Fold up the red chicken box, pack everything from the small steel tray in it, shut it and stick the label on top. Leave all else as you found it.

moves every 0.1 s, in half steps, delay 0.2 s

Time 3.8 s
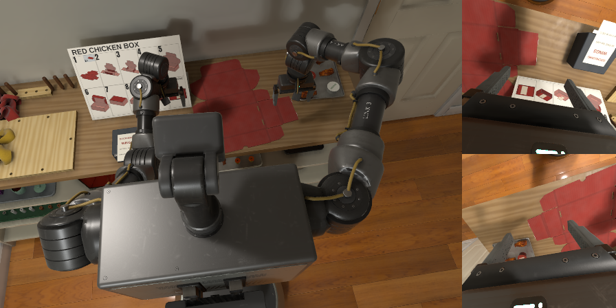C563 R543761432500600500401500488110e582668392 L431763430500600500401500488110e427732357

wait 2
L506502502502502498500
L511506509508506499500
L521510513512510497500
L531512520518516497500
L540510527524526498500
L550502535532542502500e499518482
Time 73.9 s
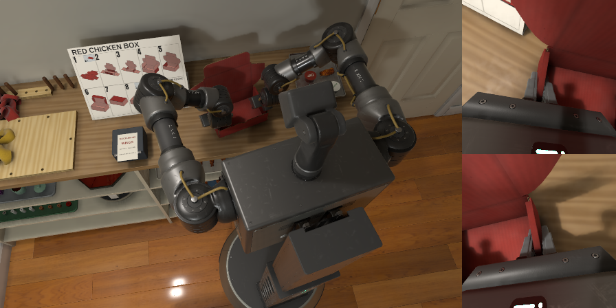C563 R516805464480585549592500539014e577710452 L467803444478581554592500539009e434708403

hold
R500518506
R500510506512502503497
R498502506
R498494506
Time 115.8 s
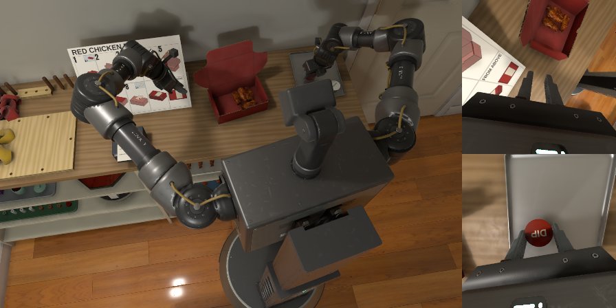C563 R574800496490595530594499534050e625704448 L444766451544589515549491413024e404680379

R439432459
R416466446
R405488439
R403492440e422484519
R398494441
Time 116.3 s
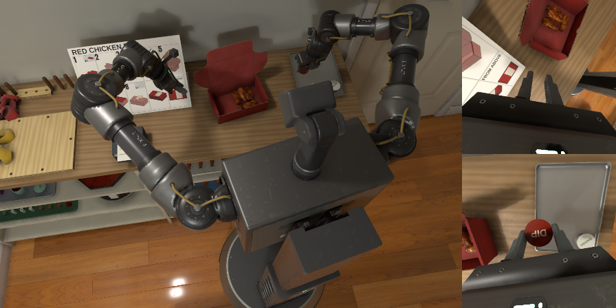C563 R558782485490595530594499534050e618692449 L444766451544589515549491413024e404681379

R396496449
R391502460
R388502469
R386504475
R388504478
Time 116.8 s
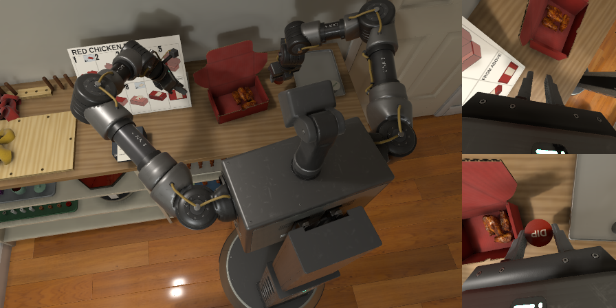C563 R531782473490595529594499534050e592691453 L444766450544589515549491413024e404680379

R388504476e390504485
R388502476e388506478
R388502478e394506471
R390508478
R391520481
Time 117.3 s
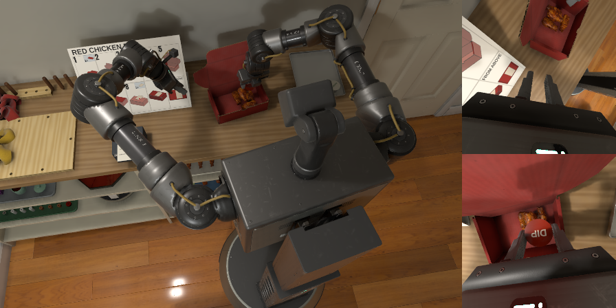C563 R504783468491595529594499534050e569692450 L444766450544589515549491413024e404680379

R403538484
R432568497
R463592506
R486590511
R497568510
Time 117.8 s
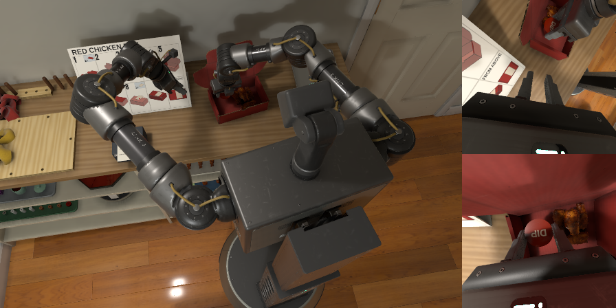C563 R480796465491595529594499534050e542705438 L444766450544589515549491413024e404680379

R502536507
R501512502
hold
hold
hold
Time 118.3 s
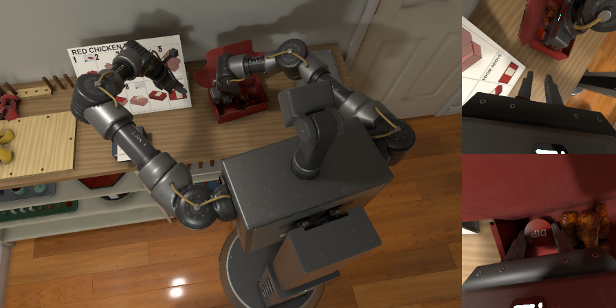C563 R480805466490595529594499534050e540712437 L444766450544589515549491413024e404680379

hold
R502500501500500500515
R501500498500500500508
R501500498
hold
hold
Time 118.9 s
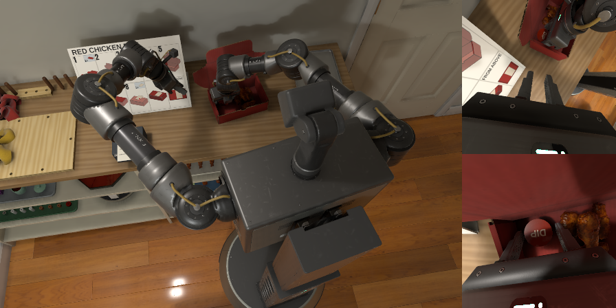C563 R480805466490595530594499534065e540712437 L444766450544589515549491413024e404681379

hold
R500492500
R500452500
R504408499
R523392494499504502500
R545408488498510501508e548426527
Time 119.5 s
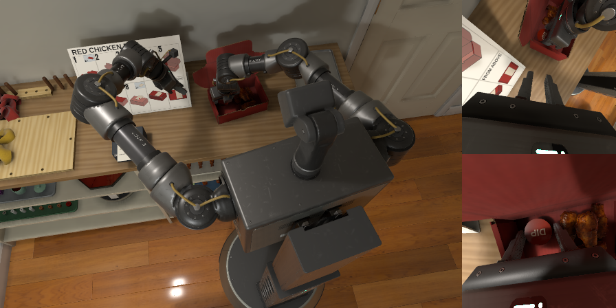C563 R480799466490595529594499534058e542705438 L444766451544589515549491413024e404680379

R572438496494522500500
R592468506492532500500
R602490513492538500500e575478530
R604496516494540500500e572474525
R606498516494540500500e572480523
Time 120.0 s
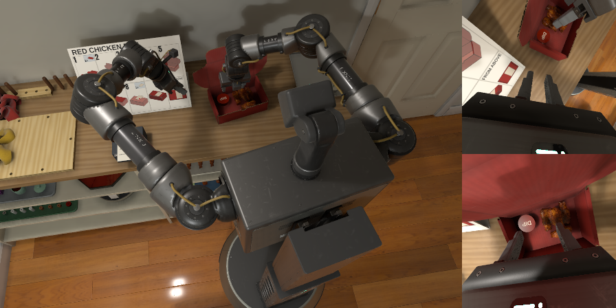C563 R495782465494596527598501518066e558693446 L444766450544589515548491413024e404681379

R604496514494540498500e570476518
R606498514494540498500e571474514
R602498515494538498500
R602498515496538499500
R602498515497538497500e563484506
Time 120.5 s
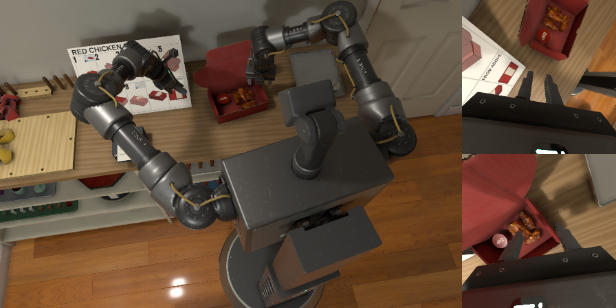C563 R522782470503597523598501482066e576688451 L444766450544589515548491413024e404680379

R602498515499538498500e562476501
R600498515499540498500e566484501
R600500513499540498500
R604498516501540496500
R602500515501538496500
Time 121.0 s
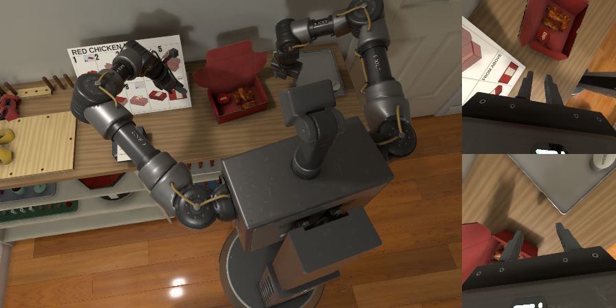C563 R546781473511598519588500453066e591685452 L444766450544589515548491413024e404680379

R604500516501538496500
R602500515502538494500
R602500515504538495500e557500490
R600504515504538495500e558500488
R598512514506538495500e553508488
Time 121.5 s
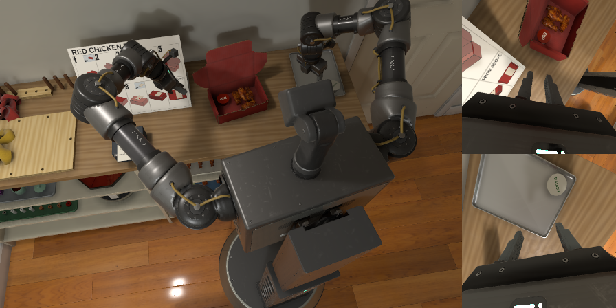C563 R575781478521597515564498423066e612686450 L444766450544589515549491413024e404680379

R582536511506538493500
R562556508506536493500
R534542506503522497500
R512516503
hold
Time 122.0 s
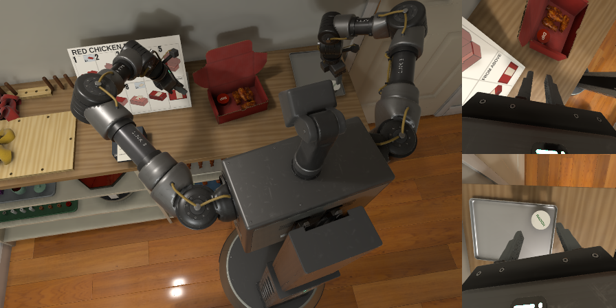C563 R596790481529595511535500406066e620692449 L444766450544589515549491413024e404680379

R499498498501500498500
hold
R500500500500500500500
R498516499
R496542499
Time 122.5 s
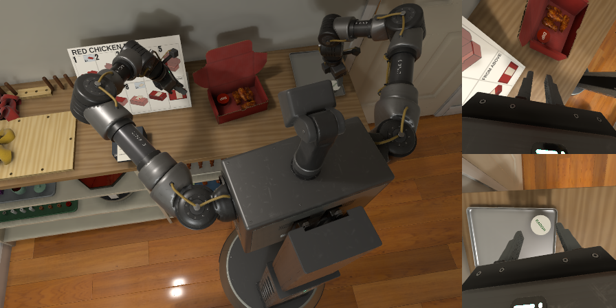C563 R596790481530595510534500406066e620692449 L444766450544589515549491413024e404680379

R500562500
R510564503
R513552504
R512532503
R506516502
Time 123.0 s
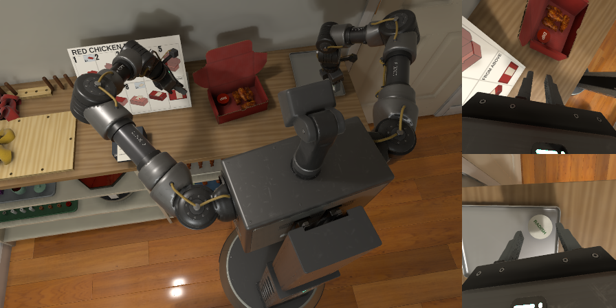C563 R597802481530595510534499406066e618701450 L444766451544589515549491413024e404680379

hold
hold
R500498500500500500481
hold
hold
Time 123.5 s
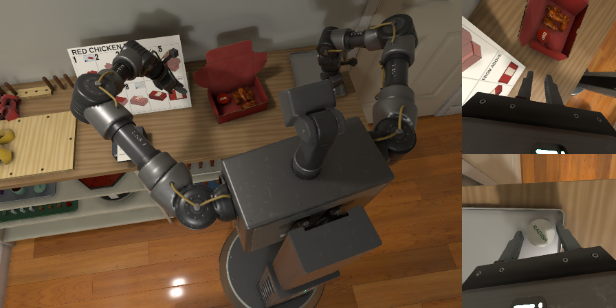C563 R598805482530595510534500406066e618702450 L444766450544589515549491413024e404680379

R501500498
hold
hold
hold
hold
hold
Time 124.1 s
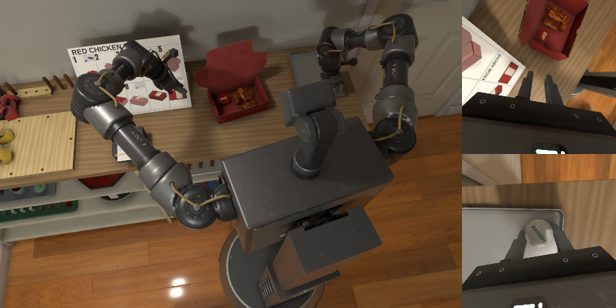C563 R598805482530595510534500406051e618702450 L444766450544589515549491413024e404680379

hold
R500456500499494502500e512464495
R496412501498488501500
R484392497497478503500
R467402492494468505500
R436434490494462505500
R408466488494460505500
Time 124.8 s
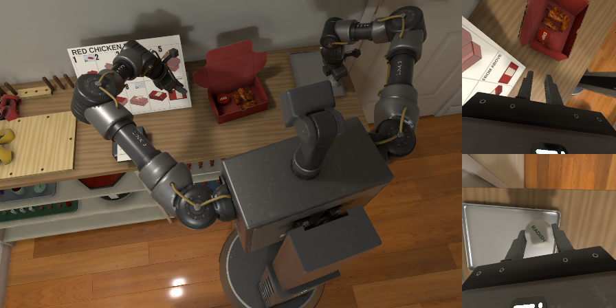C563 R596789481526596512545499410051e622690448 L444766450544589515549491413024e404681379

R394488486495462503500e437482515
R392494483497462503500
R391496481497462503500
R394496479499462504500
R395496482499462504500
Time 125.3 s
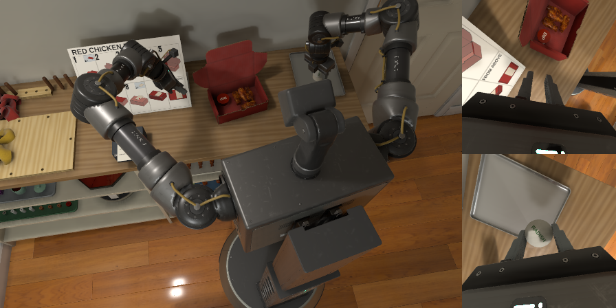C563 R572782478518597516573498431051e607685451 L444767451544589515548491413024e404680379

R394498479499460504500e428494504
R394500477499462504500e425494501
R396498472501462502500
R396502465501462502500
R398502464503460503500
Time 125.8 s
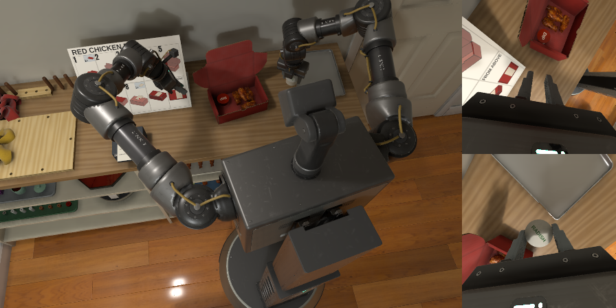C563 R547782473510597520590499457051e592684452 L444766451544589515548491413024e404680379

R400504463504462501500
R399504462504462501500
R397504460504462501500e418500480
R399504462506460502500e419500476
R400502463506462500500e422500473
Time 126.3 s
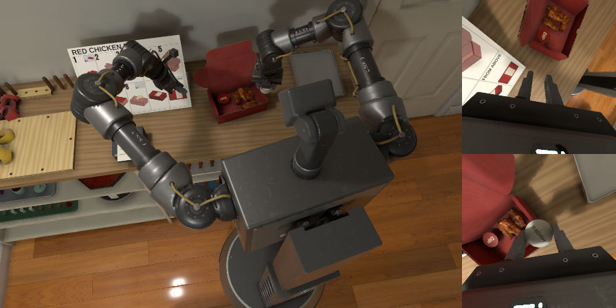C563 R521782464502597524600501490051e572686449 L444766450544589515549491413024e404680379

R399506460506462500500e423508471
R404516466506464500500e420514466
R410536472506466500500
R436566485506478502500
R461590497
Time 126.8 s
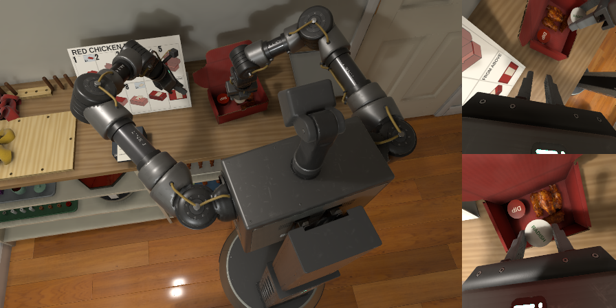C563 R492785453492596528596499528051e547689440 L444766450544589515549491413024e404680379

R486590506e486584498
R497570510e498572499 Le500500500
R502540507
R501514502
hold
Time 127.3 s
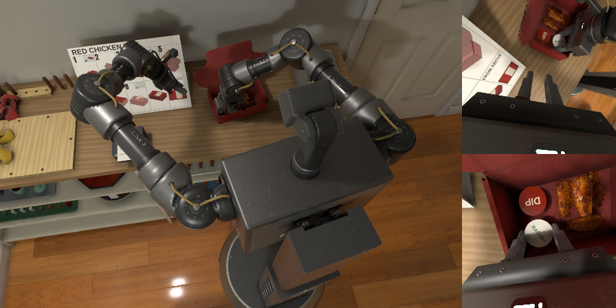C563 R484805453490595529594500534051e542706438 L444766451544589515549491413024e404680379

hold
hold
R502500501498500499514
R502500501500500500508
hold
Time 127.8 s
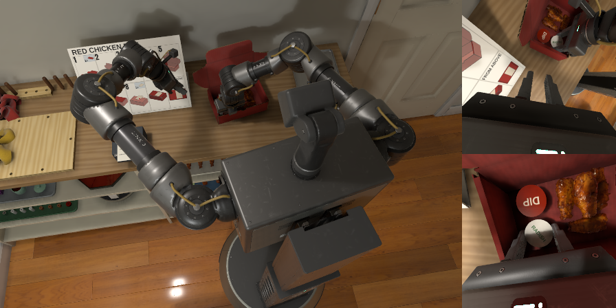C563 R484805453490595529594500534051e543706439 L444766450544589515549491413024e404680379

hold
R500476500
R500434500
R503406497498492499500
R509402490494478498500
